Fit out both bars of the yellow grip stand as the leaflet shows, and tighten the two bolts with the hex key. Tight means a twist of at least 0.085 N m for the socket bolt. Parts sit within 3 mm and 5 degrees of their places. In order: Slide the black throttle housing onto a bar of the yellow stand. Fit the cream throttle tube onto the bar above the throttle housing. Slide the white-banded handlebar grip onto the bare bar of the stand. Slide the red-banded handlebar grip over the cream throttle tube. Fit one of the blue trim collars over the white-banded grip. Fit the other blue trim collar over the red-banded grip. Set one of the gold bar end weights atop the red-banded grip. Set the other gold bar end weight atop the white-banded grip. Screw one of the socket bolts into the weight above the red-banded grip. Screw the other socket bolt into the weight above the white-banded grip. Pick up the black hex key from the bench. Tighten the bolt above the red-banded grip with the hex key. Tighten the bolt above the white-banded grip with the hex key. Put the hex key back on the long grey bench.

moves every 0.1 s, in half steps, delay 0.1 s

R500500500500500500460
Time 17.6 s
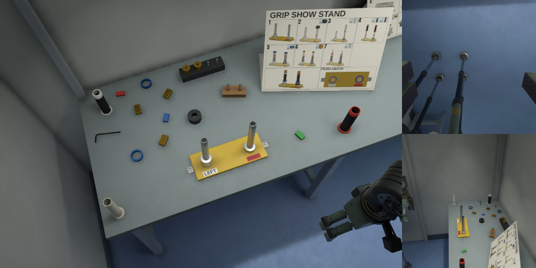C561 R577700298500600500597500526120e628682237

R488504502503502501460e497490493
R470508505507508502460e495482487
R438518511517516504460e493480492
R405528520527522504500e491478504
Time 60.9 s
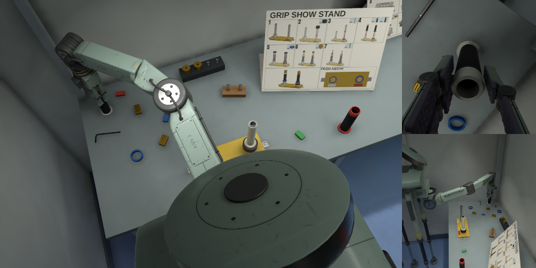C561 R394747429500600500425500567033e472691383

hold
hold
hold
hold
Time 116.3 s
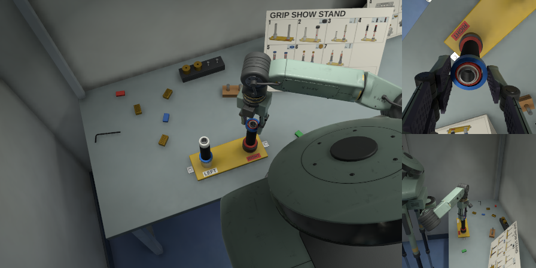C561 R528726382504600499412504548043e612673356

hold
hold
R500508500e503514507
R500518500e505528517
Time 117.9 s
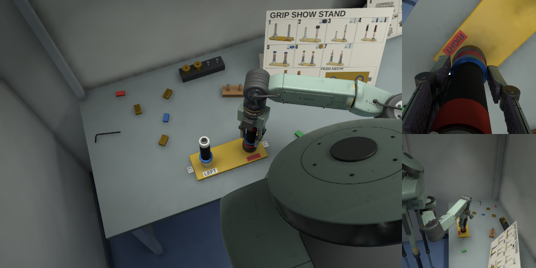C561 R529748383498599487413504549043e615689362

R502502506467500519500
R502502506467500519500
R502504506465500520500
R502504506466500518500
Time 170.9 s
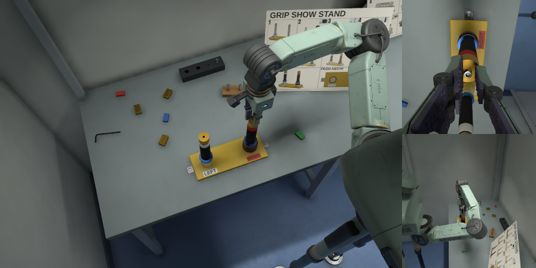C561 R529717382500600500544500410015e606683420

R501500502500384500500e500502500
R500500500500384500500e502498499
R500500500500384500500e504494499
R500500500500384500500e503500501
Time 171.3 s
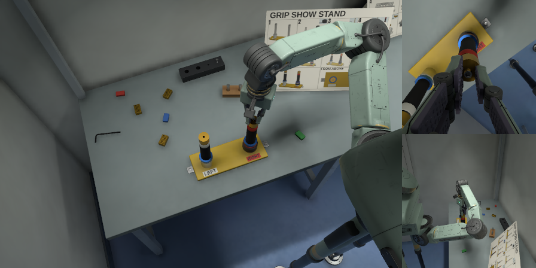C561 R529717382500600500596500471015e606683420

R501500502500384500500e499504503
R501500502500384500500e499506503
R498500501500384500500e497508503
R498500501500382500500e496504501
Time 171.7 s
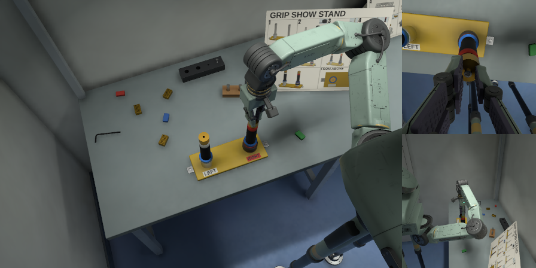C561 R529717382500600500587500550015e606683420

R498500501500386500500e502496499
R500500500500386500492e499504503
R500500500500396500500e499506503
R498500501500418500500e495510504
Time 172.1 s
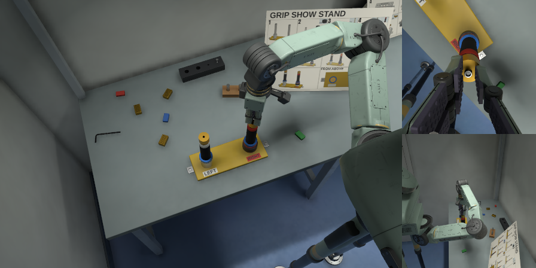C561 R529717382500600500522500597014e606684420

R500500500500492500500
R501500497500564500500
R501500497500606500500e526454479
R501500497500614500500
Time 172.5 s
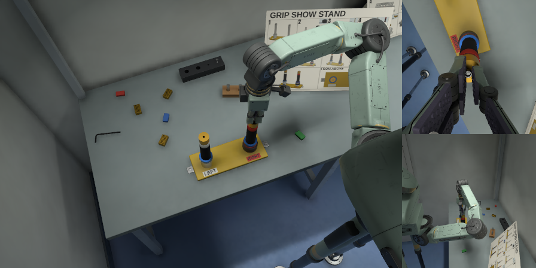C561 R529717382500600500511500599006e607681419

R501500497500616500500e519464482
R501500497500616500500e508484493
R499500498500616500500e499502503
R499500498500616500500e499504503
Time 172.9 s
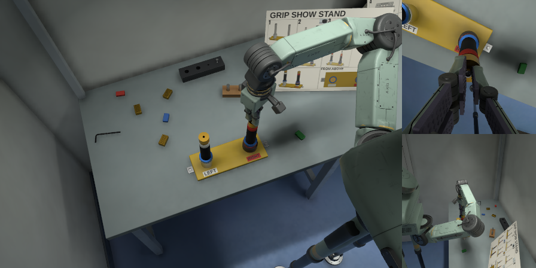C561 R529717382500600500580500560006e611674416

R499498498498618501500e502500499
R499498498498616501500e503496497
R499498498500616500500e500500500
R499498498500616500500e496502501
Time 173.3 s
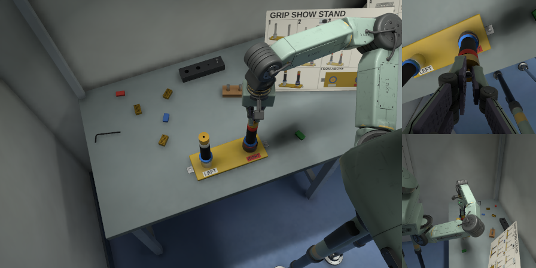C561 R529717382500600500599500483006e611674416

R499498498500614500500e500498500
R499498498500616500500e501494497
R499498498500616500500e500500500
R500498500498616501500e498502501
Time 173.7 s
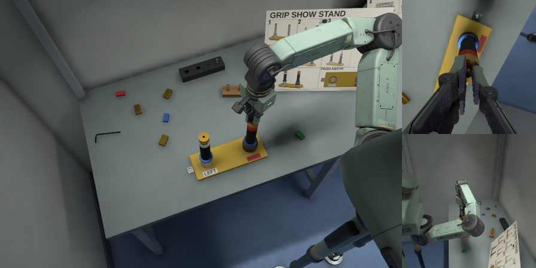C561 R529717382500600500555500416006e611674416

R500498500498614501500e501498497
R500498500500616500500e498500501
R500498500499614498500e494504502
R500498500499616498500e495506504
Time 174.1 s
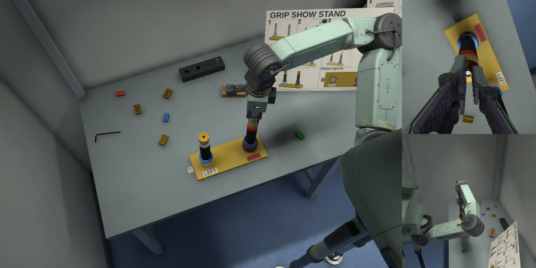C561 R529717382500600500475500403006e611674416

R500498500500616500500e496504501
R500498500500614500500e500500500
R500498500500616500500e501494497
R500498500499614498500e499496498
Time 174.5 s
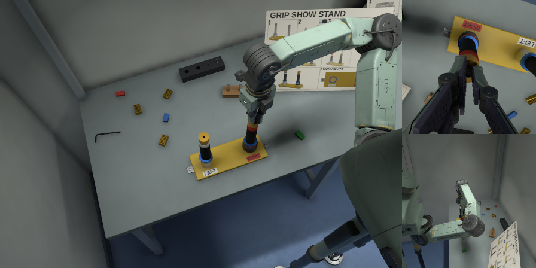C561 R528717382500600500412500452006e610675416

R500498500499618498500e498500501
R500498500500614500509e504492494
R502498499500606500500e513472484
R502498499500590500500e507484491
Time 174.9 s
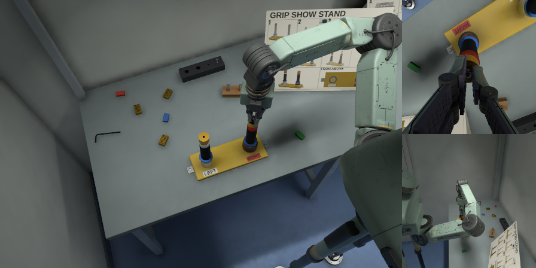C561 R528717382500600500405500531008e610674416

R500500500500556500500e501502502
R498502501500522500500
hold
hold
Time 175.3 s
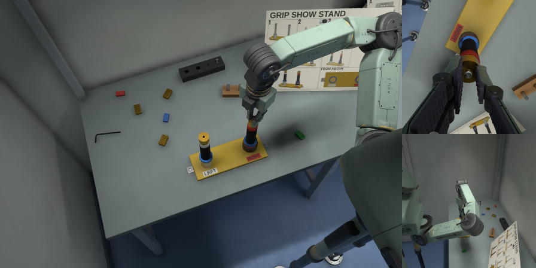C561 R528717382500600500426500568015e611672415

R502500499500454500500
R500500500500408500500e475554529
R500500500500386500500
R500502500500384500500e479540519
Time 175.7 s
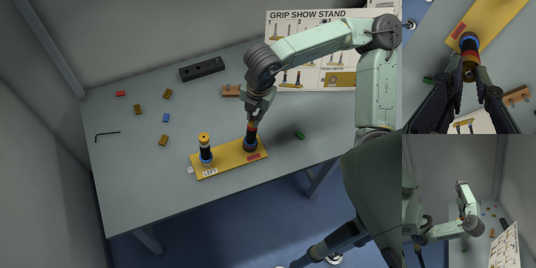C561 R529717382500600500409500543015e609677417

R500500500500384500500e487524510
R499500498500384500500e491512505
R499500498500384500500e498502501
R500500500500384500500e504494499
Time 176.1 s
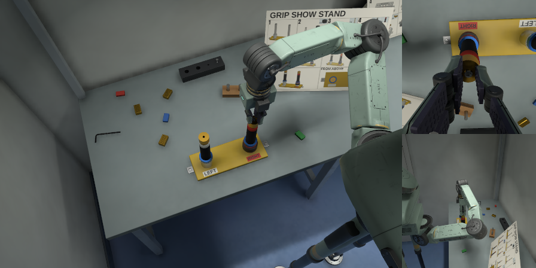C561 R528717382500600500407500463015e606684420

R502500499500384500500e502498499
R502500499500386500500e501502502
R502500499501382502500e502500499
R500500500501384502500e503494497
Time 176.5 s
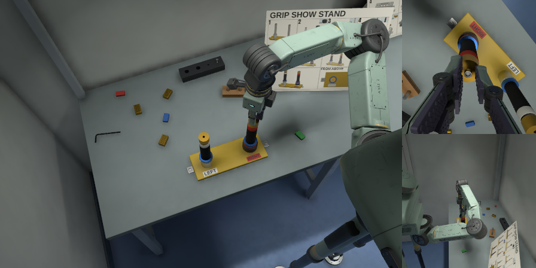C561 R529717382500600500465500406015e606683420

R500500500500384500500e502498499
R500500500500384500500e498502501
R501500502500386500500e502498499
R501500502500386500500e504494499
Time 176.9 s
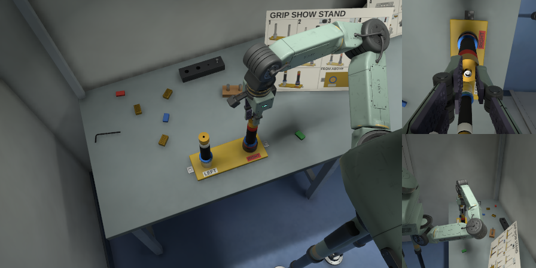C561 R529717382500600500545500411015e606683420

R502500499500384500500e502498499
R500500500500384500500e501504502
R501500502500386500500e502500499
R501500502500384500500e504496499
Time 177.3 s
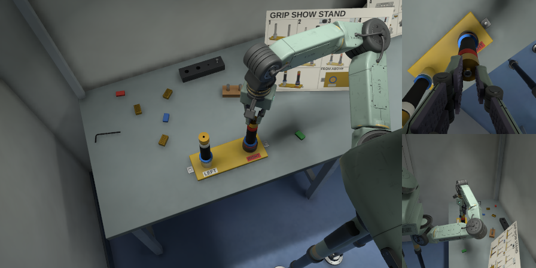C561 R529717382500600500596500472015e606683420

R500500500500384500500e503500501
R500500500500382500500e499504503
R498500501500384500500e497506503
R498500501500386500500e497506503
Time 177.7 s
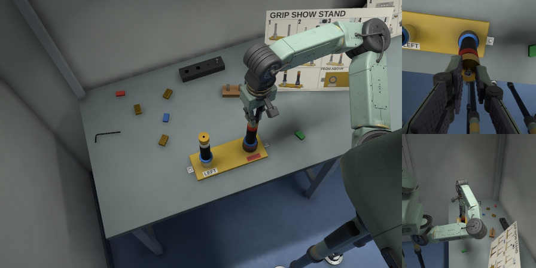C561 R529717382500600500586500552015e606683420

R498500501500384500500e496504501
R500500500500386500492e504496499
R500500500501394502500e497508503
R500500500501418502500
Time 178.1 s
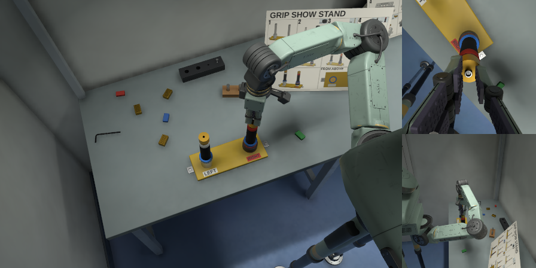C561 R529717382500600500521500598015e606683420

R498500501500490500500
R499500498499564498497e519462484
R501502497499608498500
R501502497500618500500
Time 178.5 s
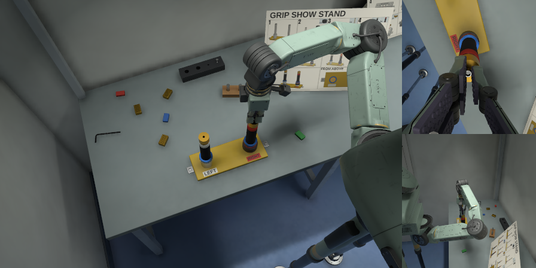C561 R529717382500600500508500600006e606683420

R501502497500616500500e522462481
R501502497500618500500e507490495
R499500498500616500500e497506503
R499500498500616500500e498502501
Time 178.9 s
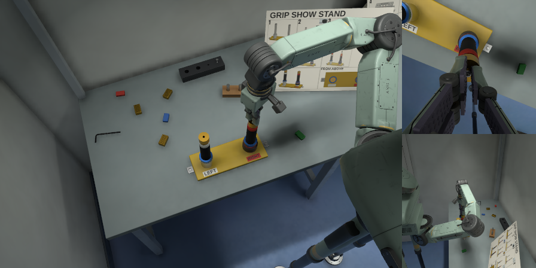C561 R529717382500600500579500561004e611674416

R499500498498614501500e502498499
R499500498498618501500e501502502
R499500498500618500500e499502503
R497500499500616500500e499498498
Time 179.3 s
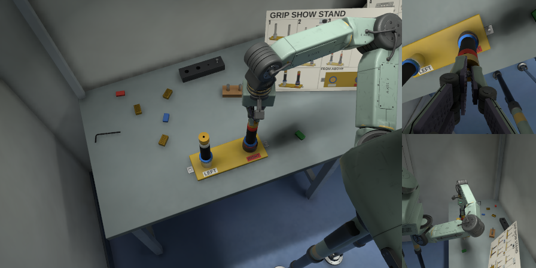C561 R529717382500600500599500483004e611674416

R497500499500614500500e501494497
R497500499500614500500e500500500
R498500501500618500500e498502501
R498500501500616500500e502498499
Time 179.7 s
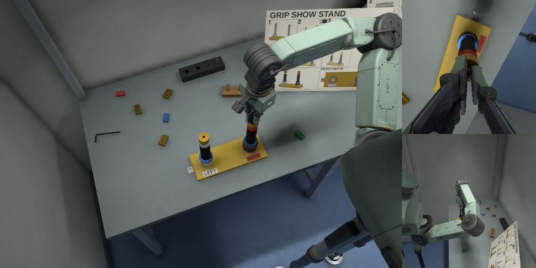C561 R529717382500600500555500416004e611674416

R498500501500616500500e501494497
R498500501500614500500e500500500
R498500501500616500500e496510506
R500500500500616500500e496510506
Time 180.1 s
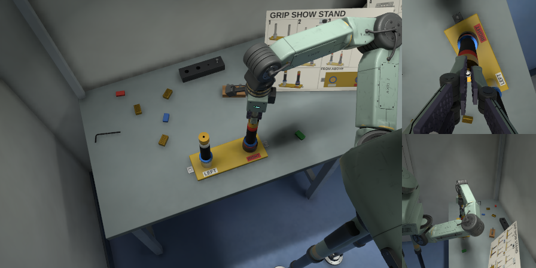C561 R529717382500600500476500403004e611674416

R500500500500618500500e500500500
R501500502499614498500e501496497
R501500502499618498500e500500500
R501500502500616500500e498502501
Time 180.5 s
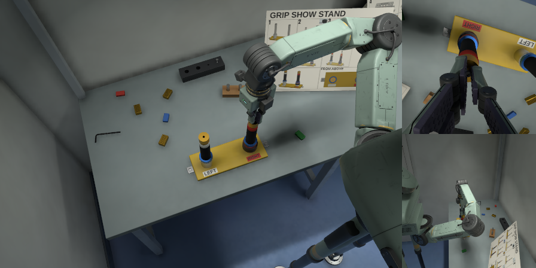C561 R528717382500600500412500452004e610674416

R502500499500616500500e502498499
R502500499499614498509e503494497
R502500499499604498500e508478488
R502500499499590498500
